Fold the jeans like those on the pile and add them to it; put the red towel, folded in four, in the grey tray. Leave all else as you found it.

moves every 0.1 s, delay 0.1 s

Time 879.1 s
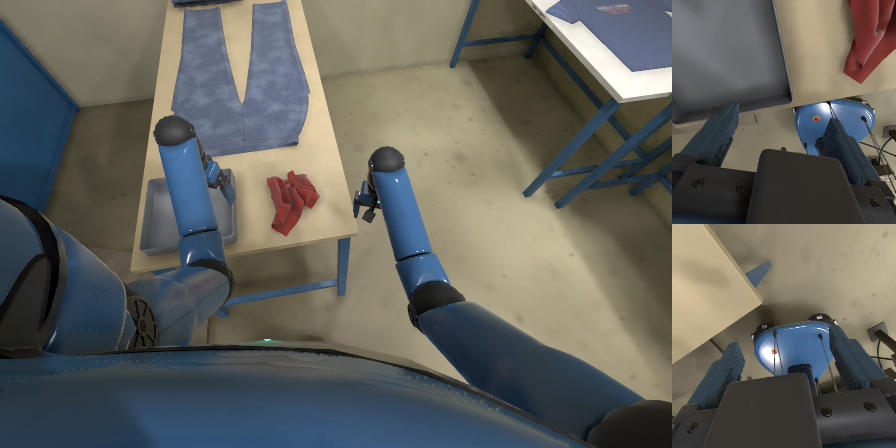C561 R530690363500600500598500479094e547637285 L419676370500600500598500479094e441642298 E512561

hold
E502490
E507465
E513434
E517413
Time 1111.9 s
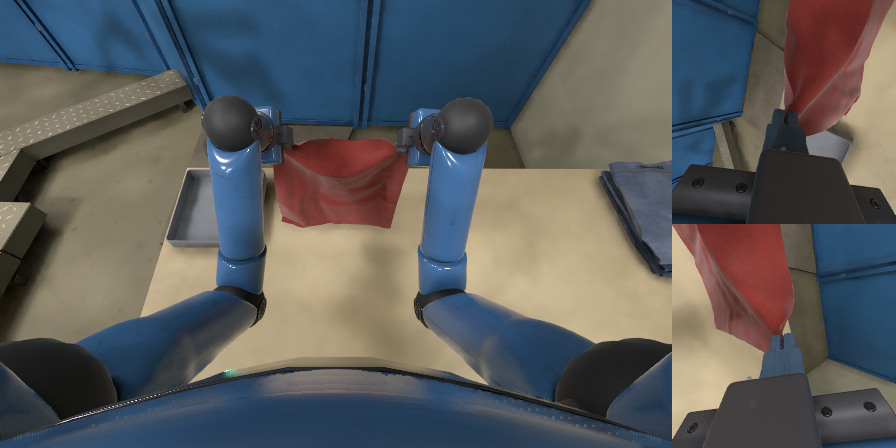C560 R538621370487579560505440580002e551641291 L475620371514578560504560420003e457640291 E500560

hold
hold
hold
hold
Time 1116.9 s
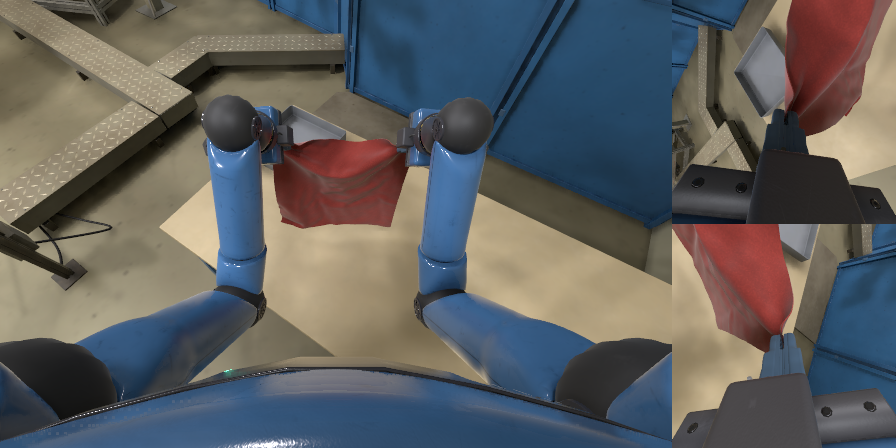C560 R538621370486579560505440580002e551641291 L475620371514578560504560420003e457640291 E500560

R508500507500498499500 L503501500499497501500
R509501509499497499500 L503501501499497501500
R510501511499496499500 L502502501499496501500
R511501513499496499500 L502502501499496501500
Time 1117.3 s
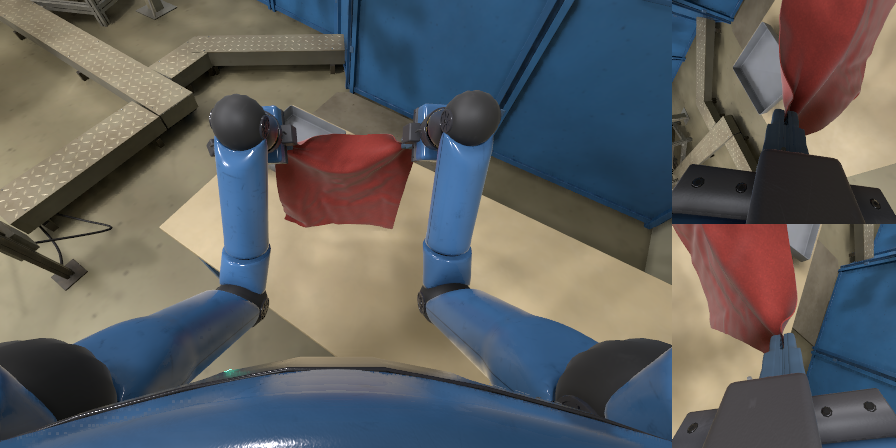C560 R542621375485580558500441581002e553639294 L476621372510579560508560420003e459639292 E500560

R510501513499496499500 L503502501499495500500
R511501512500496499500 L503502501499495500500
R511501512500496499500 L503502501499496501500
R511501512499496499500 L503501501499496501500
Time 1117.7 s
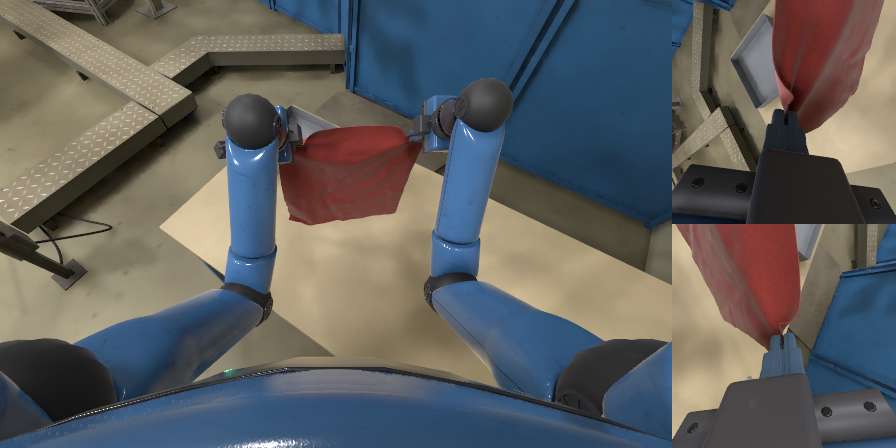C560 R546622380482581557495442581002e556637296 L477622372506580559512558420003e460639292 E500560

R511501512499496499500 L503501501499495501500
R511501512500496499500 L502502501499495501500
R511500512500497498500 L502502501499496501500
R510500510500497498500 L502501501499496501500
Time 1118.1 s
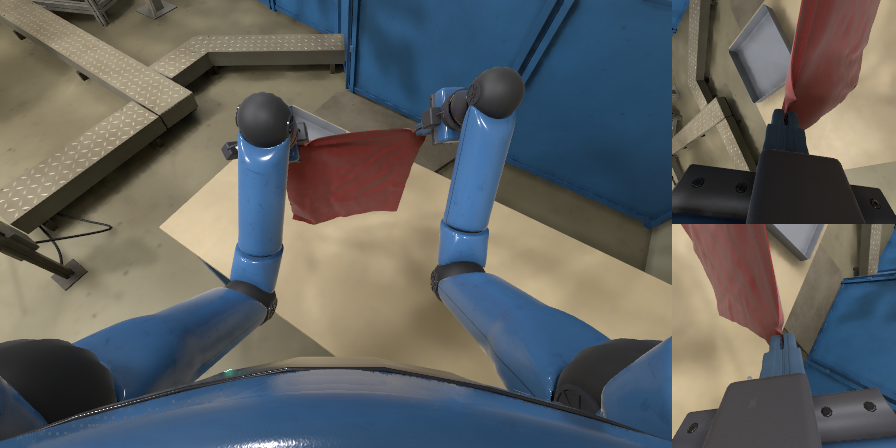C560 R550623385480581554489443581002e559635300 L478623373501581558517557420003e462638292 E500560

R508500508500498499500 L501500500499497501500
R506500506500499499500 L500501500499497501500
R504500503
hold
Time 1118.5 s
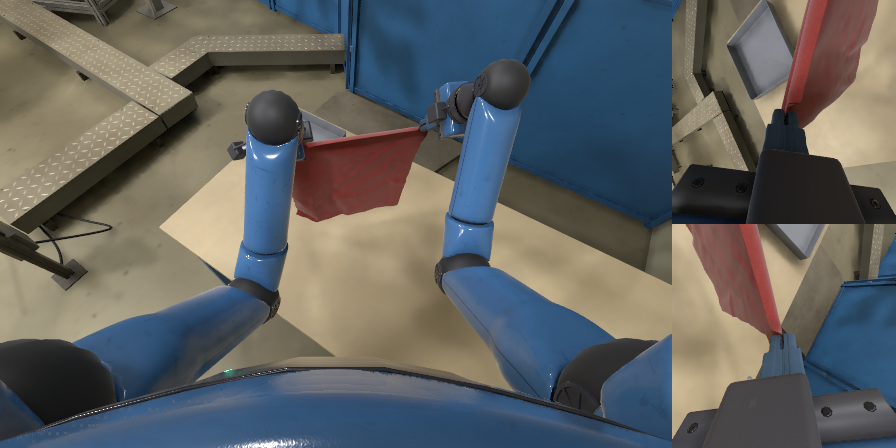C560 R553623389479582553486443581002e561633303 L479623373498582557520556420003e464638293 E500560

hold
hold
hold
hold
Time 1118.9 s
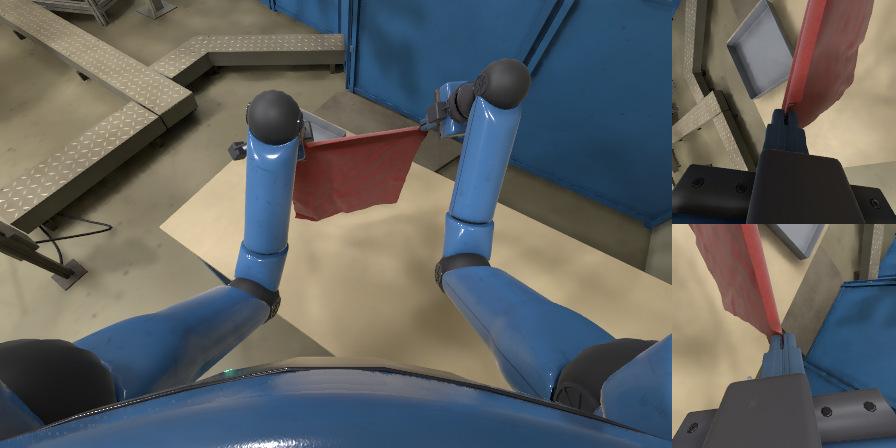C560 R553623389479582553486443581002e561633303 L479623373498582557520556420003e464638293 E500560

hold
hold
hold
hold
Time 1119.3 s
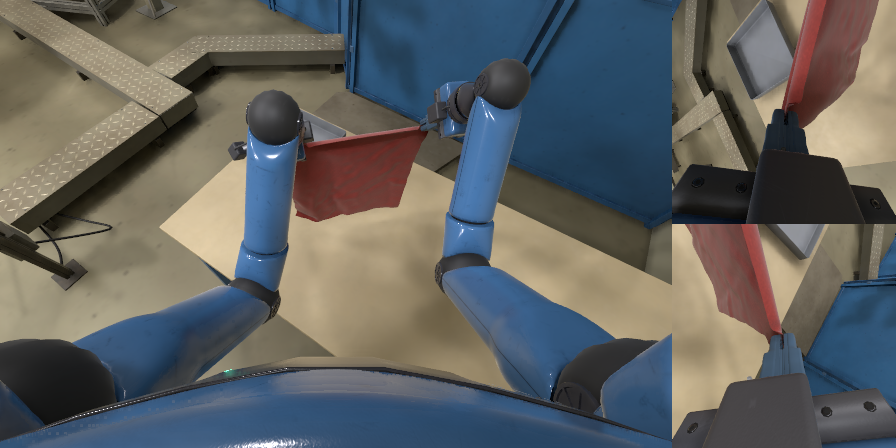C560 R553623389479582553486443581002e561633303 L479623373498582557520556420003e464638293 E500560

hold
hold
hold
hold
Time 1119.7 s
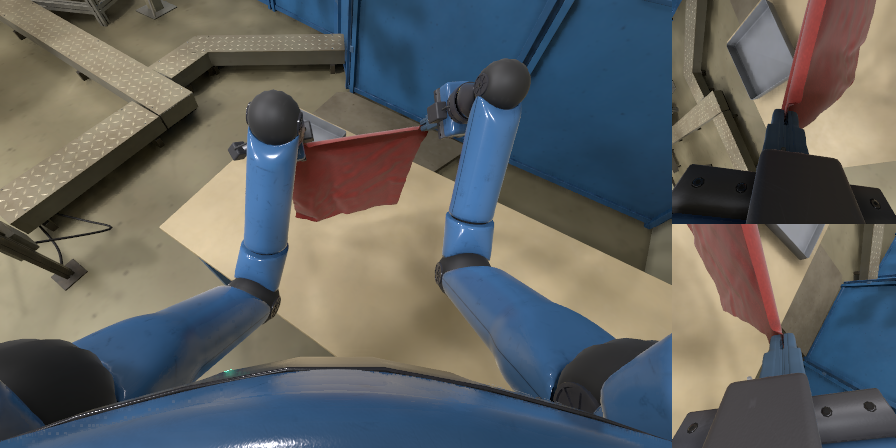C560 R553623389479582553486443581002e561633303 L479623373498582557520556420003e464638293 E500560

hold
R503505497 L498505496
R504511494499501499500 L499510493499500500500
R505516490 L500515490
R505519487499501499500 L500519488498499501500
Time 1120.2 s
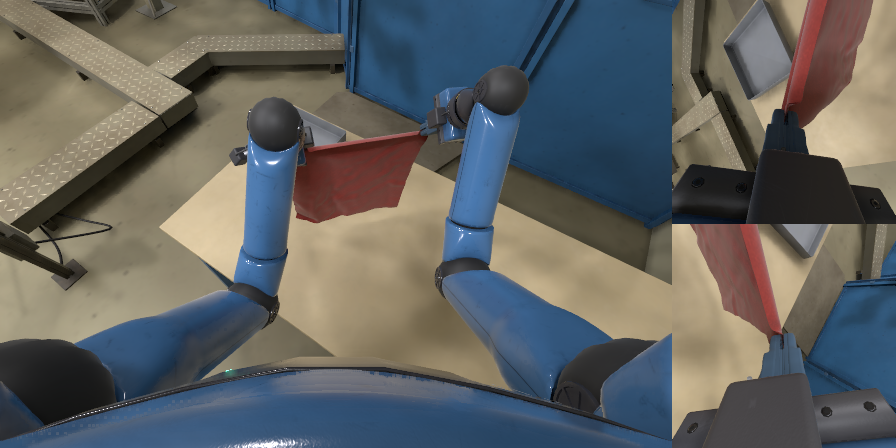C560 R554627386479583553486444582002e561635299 L480627371499582557520556419003e463640289 E500560

R505522484498501499500 L501522484497499501500
R506522482497501498500 L502522481497499501500
R507522480496501498500 L502522479497500501500
R507521478496501498500 L502522478496500500500
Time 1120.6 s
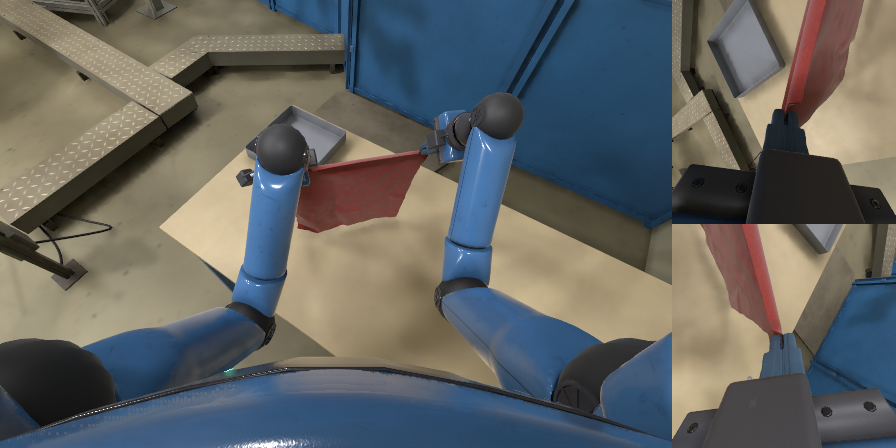C560 R555637379480585549485448584002e561640291 L482636363498585553519553417003e461644281 E500560

R507521476496500498500 L502521477495499500500
R507520476497500497500 L503520476495499501500
R507520475497501497500 L503520475496500501500
R507519475496501498500 L503520474496500501500
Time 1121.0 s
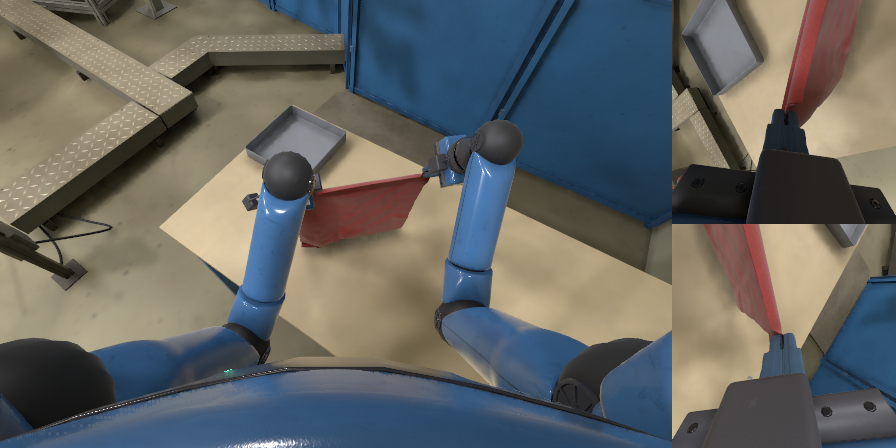C560 R558646369482588545484453587002e560645281 L484645354499588548520547414003e459647271 E500560

R507519475496501498500 L503519474495499500500
R507519474496501498500 L502520474495499500500
R507519475496501497500 L502520474496500501500
R507520475496501497500 L503520475496500501500
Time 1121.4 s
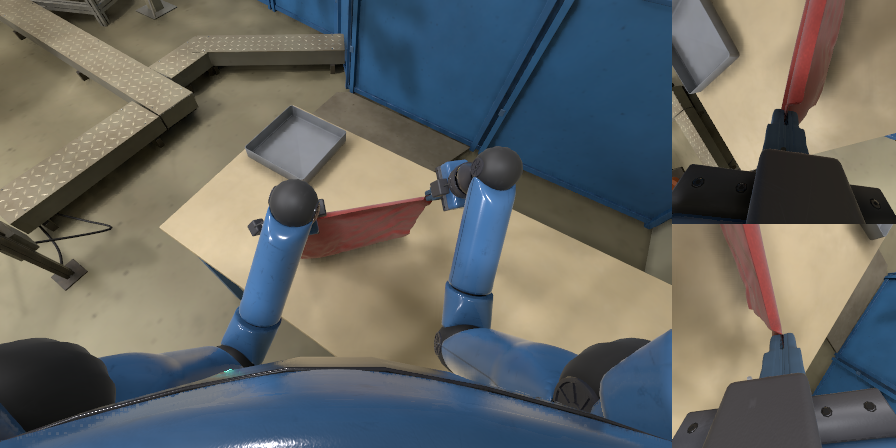C560 R560654358484591539483458589002e560648271 L486654343499590543520542411003e456650262 E500560

R506521476496501497500 L503521476495500500500
R506521477496500497500 L503521476494499500500
R506521477495500497500 L502522476494499501500
R507522477495501497500 L502523477494500501500
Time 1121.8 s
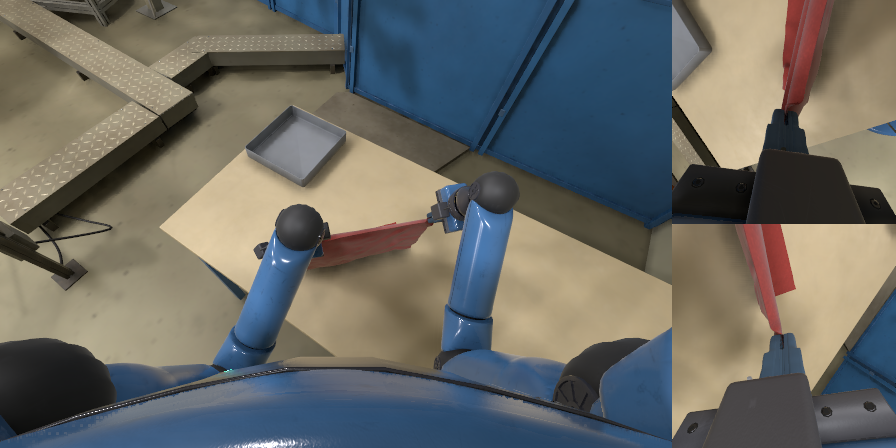C560 R562663348486593533482465592002e558650261 L488663333499593536521535409003e452651254 E500560

R507522478495501497500 L503523477494500501500
R506522478495501497500 L503523477494500501500
R506522477495501497500 L503523477494500500500
R507522477495500497500 L502522477494500500500
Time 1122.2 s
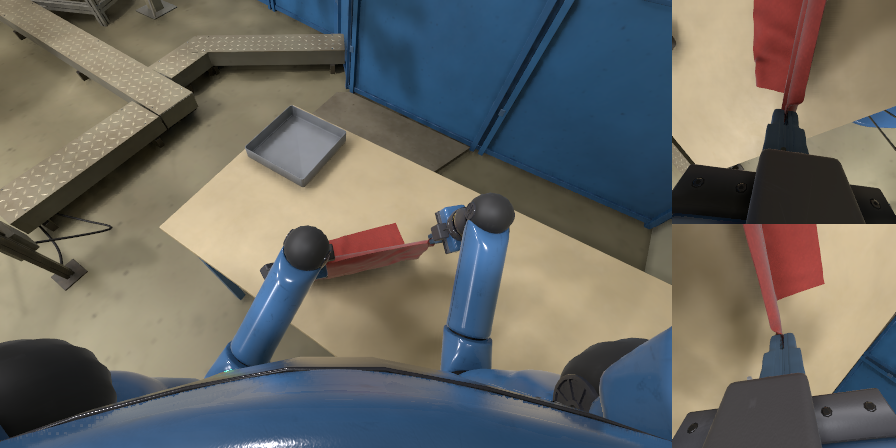C560 R564672340489596527481471594002e557651254 L490672324499596529520529406003e449651250 E500560

R506521477495500497500 L503522476494500501500
R506520477495501496500 L503521475494500501500
R507520476495501496500 L503520475494500501500
R507518475495500496500 L503519474494500501500
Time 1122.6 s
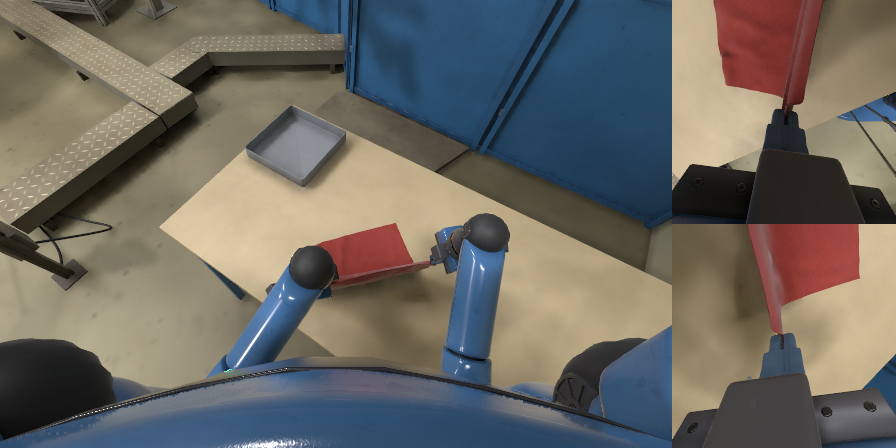C560 R566682328493598519480480596002e555651243 L492682313499598521520520404003e444651243 E500560

R507516476495500496500 L503517475494499501500
R506513478496501497500 L502514477494499501500
R505510482497501497500 L502511481495500501500
R504507487498501497500 L501508485
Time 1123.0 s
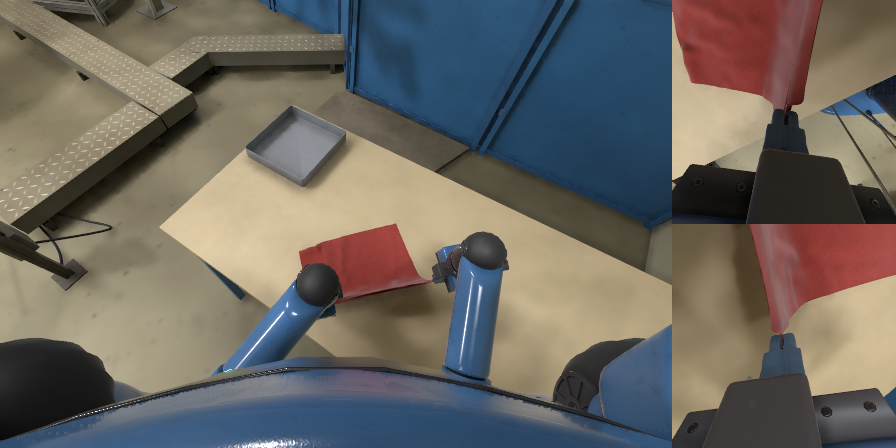C560 R568688319496599513480487597002e553650236 L494688304498599514521514403003e441650241 E500560

R503504493499500498500 L499505492498500501500
L498502497
L498500499499500501500
R502499500
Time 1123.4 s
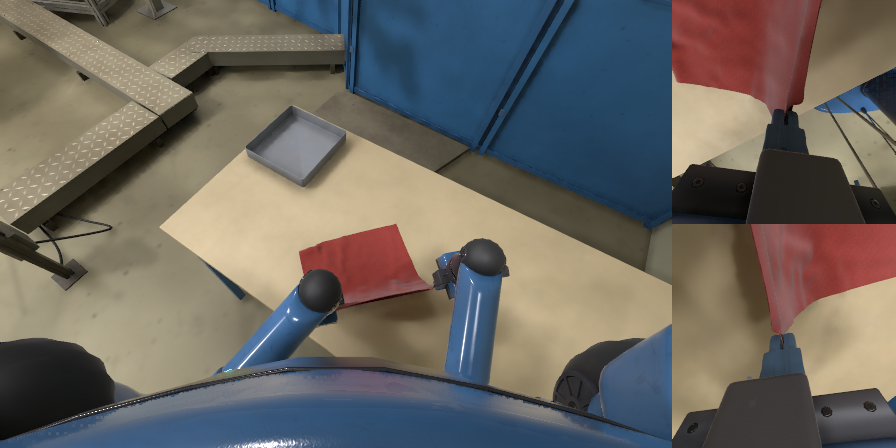C560 R568689317497599512480488597002e553650235 L494689302498599512521512403003e440650240 E500560

hold
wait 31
R501499501 L498500500
R500499505 L497500503499500501500
R499499509499500498500 L496501508498500501500
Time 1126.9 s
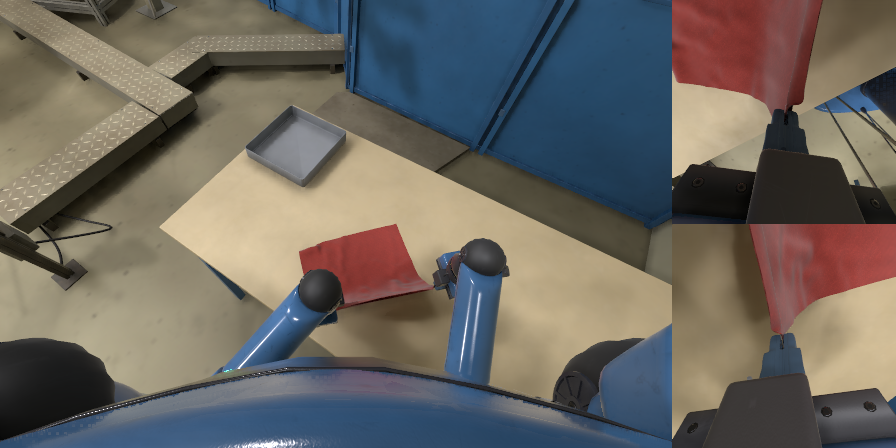C560 R568689318497599512480488597002e553650236 L494689302498599512520512403003e441650241 E500560

R498500514498500498500 L495501512
R497500519498500498500 L495500516497499500500
R496499521498500498500 L494500519497499500500
R495499523497500498500 L493500520497499501500
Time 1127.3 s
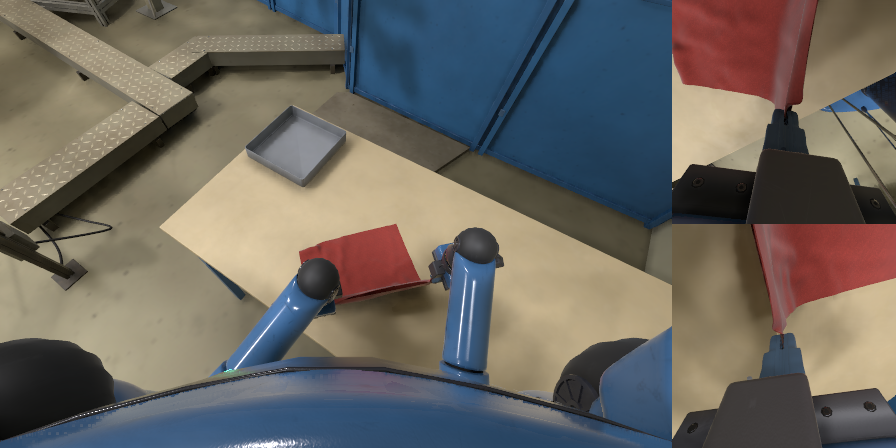C560 R567689323498600509479491597002e555651241 L493689307498600509521510403003e444651243 E500560

R494499523497499498500 L493500520497499500500
R494499523498499499500 L493501519497500500500
R495500523498500499500 L493502519497500500500
R495502523497499498500 L493502519497499500500
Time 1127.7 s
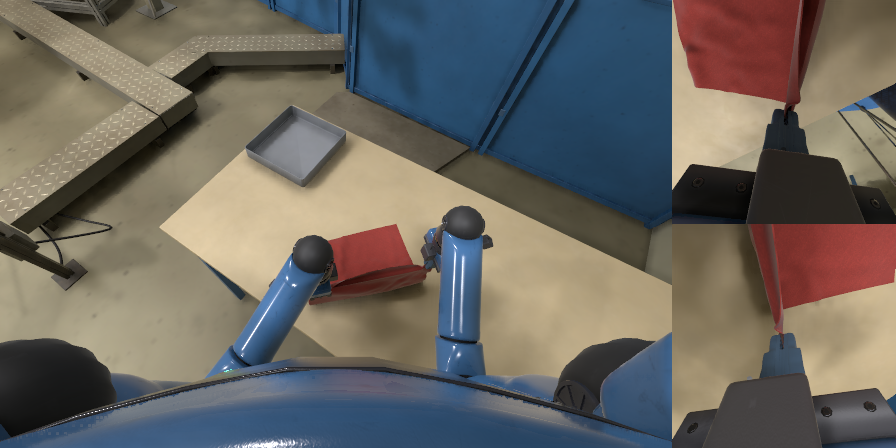C560 R564689334499600505478495597002e557651256 L490690317499600505522505403003e450651250 E500560

R494504523497499498500 L493505519496498500500
R494506523497499499500 L492507519496499500500
R494508522497499499500 L492508519497499500500
R494509522497499498500 L493510518497499500500
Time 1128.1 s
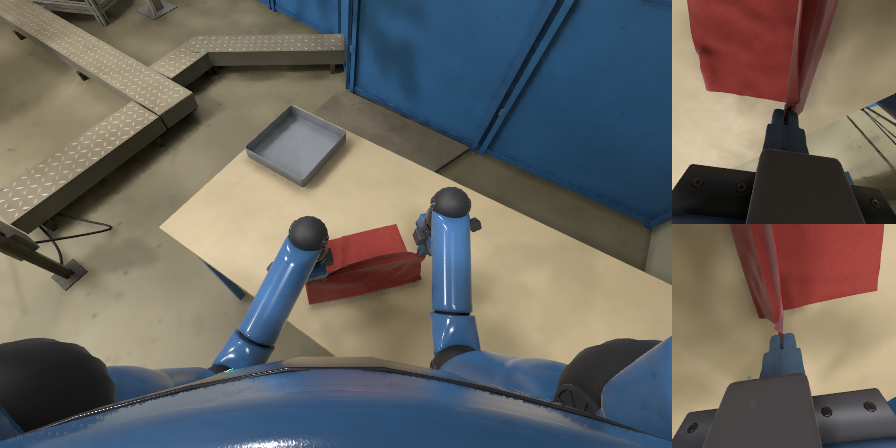C560 R561691343500600500476500597002e557650265 L488692325500600500524500403003e452651256 E500560

R494510521498499498500 L493511517497499500500
R495510520498499498500 L493511516497499500500
R496511519497499498500 L493511516497499499500
R495511520497499499500 L494512516497499499500
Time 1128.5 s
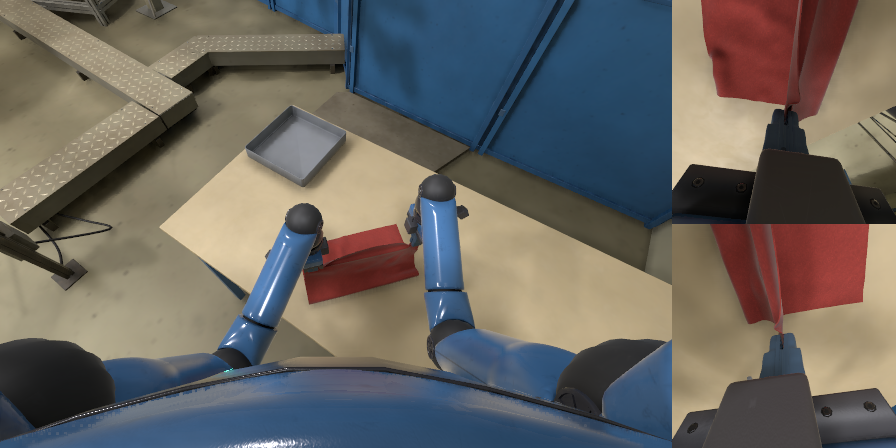C560 R558697353502600495474506596002e556646278 L485697333501600495526495403003e455649264 E500560

R495513519498499499500 L494513515497499500500
R496514518498499498500 L494515514497499500500
R496515517497499498500 L494516514497499499500
R496516517498499498500 L494517514497499499500
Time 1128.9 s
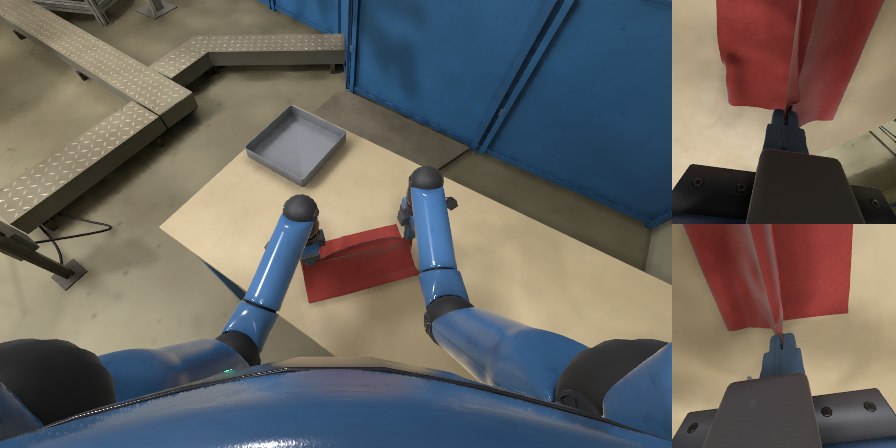C560 R556703361503599490473511596002e555642288 L483703340502599490527490404003e456648271 E500560

R496516515498499498500 L495517512497499500500
R497515513 L496515510498499500500
R498512511499500499500 L496512508498499500500
R499509508499500499500 L497509506
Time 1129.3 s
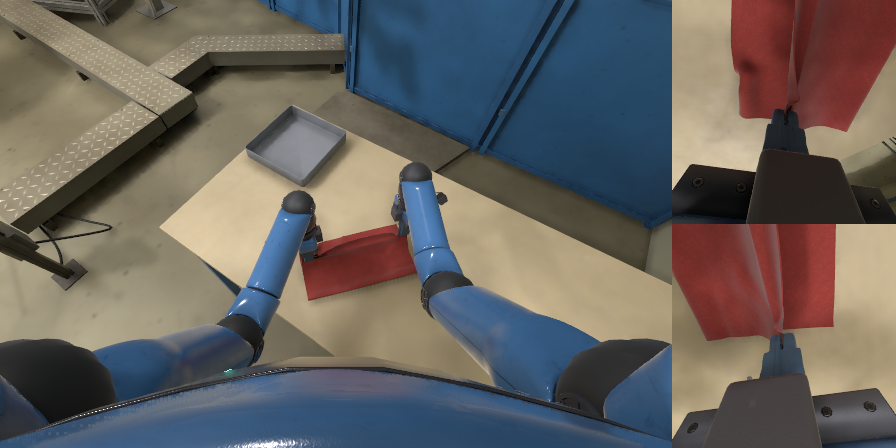C560 R554710366505599486472514595002e554637297 L482710345504599486528486405003e457646277 E500560

L498505503499500500500
R501501501 L498502500
hold
hold
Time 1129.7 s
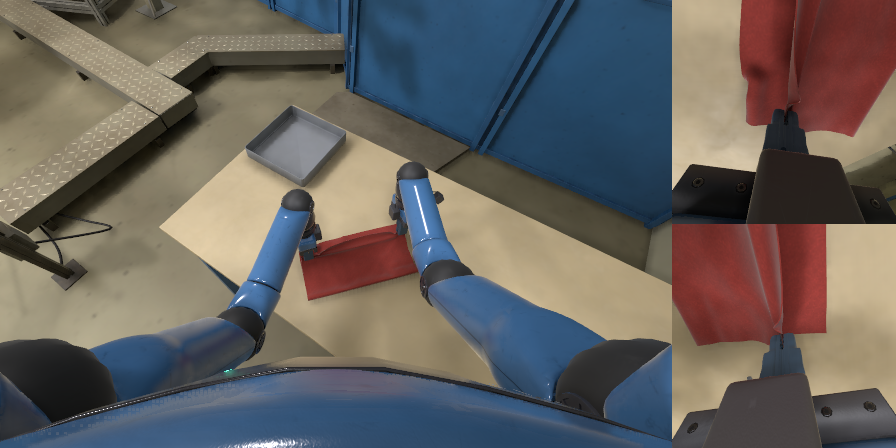C560 R553712368505599485472516595002e554636299 L481712346504599485529485405003e457645279 E500560

hold
R500501503 L498501500
R500502506501499500500 L498503501499500500500
R499503508 L498504502498500500500
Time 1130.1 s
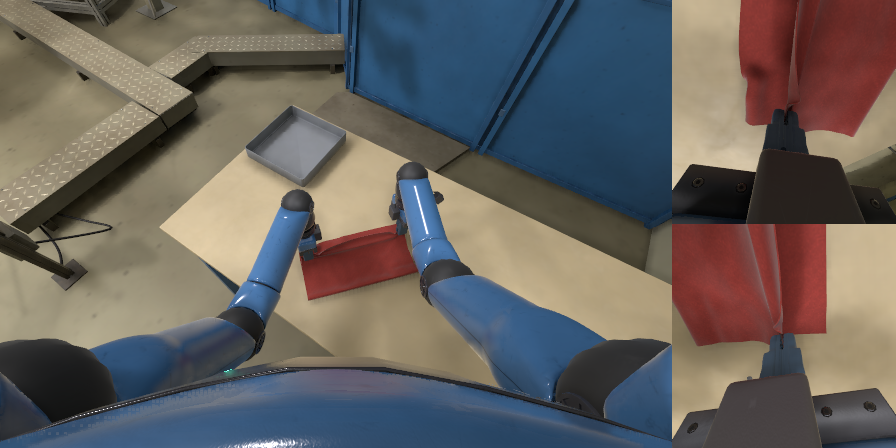C560 R553712369505599485472515595002e554636299 L481712347504599485529485405003e457645279 E500560

R498504509502500500500 L497505502497500501500
R497506510503500501500 L497507502497500501500
R497507511 L497508502497500500500
R498507510502499500500 L498508501497500500500
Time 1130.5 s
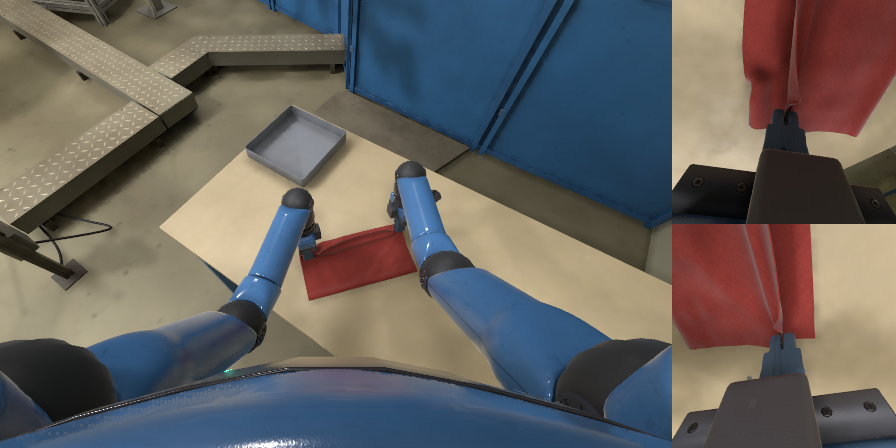C560 R552715373503599488471512595002e553632304 L481715348504598481529481406003e458644283 E500560

R498506509 L499507501
R498506506502500500500 L498506500499500500500
R498504505 L498504499499500500500
L499502499
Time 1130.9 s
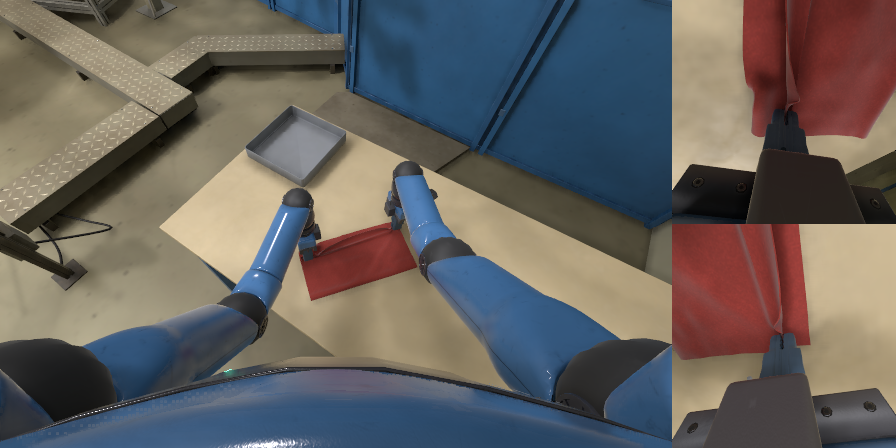C560 R550717376502599490470510595002e553629307 L481717348504598479529479407003e458643285 E500560

hold
R501500501 L499501499
hold
hold
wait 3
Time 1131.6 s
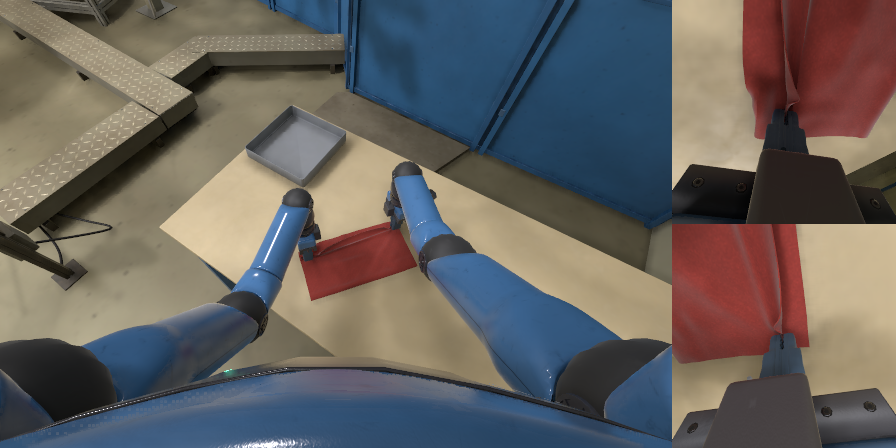C560 R550718376502599490470510595002e553629308 L481718349505598479529479407003e458643286 E500560

L500500500500500500500
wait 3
R501500501501500499505 L498501499501500501514
R501500501502500500508 L498502500502500501507
R500500502503499500500 L498502500502499501500
R500500503503499500512 L498501501503499501512
